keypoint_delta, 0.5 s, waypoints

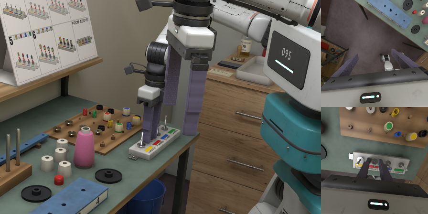R 38 659 1472, 0 100 0, 44 0 90, 34. L 72 354 908, 0 100 0, -23 0 97, 128. Camera 696, 4 36 93, 99 -11 0

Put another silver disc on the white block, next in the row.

R490462499500499500499499500 L500500500
